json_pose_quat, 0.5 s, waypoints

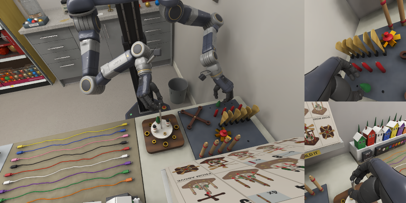R 498 42 232, 44 47 -77, 73 -69 0, 16, tips 15 31 124, 24 62 125, 6 63 126, -10 41 66, -21 39 60. L 414 403 68, 4 3 -100, -80 -59 -5, 29, tips 15 -25 125, 23 -69 126, 6 -68 125, -10 -40 66, -21 -39 59. Base. Camera 883 -16 708, -65 5 -76, 19 98 -9
{"right": {"position": [0.498, 0.042, 0.232], "rotation": [0.136, -0.863, -0.372, -0.314], "gripper": 0.016, "thumb": [0.015, 0.031, 0.124], "index": [0.024, 0.062, 0.125], "middle": [0.006, 0.063, 0.126], "ring": [-0.010, 0.041, 0.066], "little": [-0.021, 0.039, 0.060]}, "left": {"position": [0.414, 0.403, 0.068], "rotation": [0.021, -0.892, 0.451, -0.011], "gripper": 0.029, "thumb": [0.015, -0.025, 0.125], "index": [0.023, -0.069, 0.126], "middle": [0.006, -0.068, 0.125], "ring": [-0.010, -0.040, 0.066], "little": [-0.021, -0.039, 0.059]}, "base": [0.000, 0.000, 0.000]}

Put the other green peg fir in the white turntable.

{"right": {"position": [0.499, 0.042, 0.233], "thumb": [0.015, 0.032, 0.125], "index": [0.023, 0.063, 0.125]}, "left": {"position": [0.413, 0.402, 0.057], "thumb": [0.015, -0.025, 0.124], "middle": [0.006, -0.069, 0.125]}}
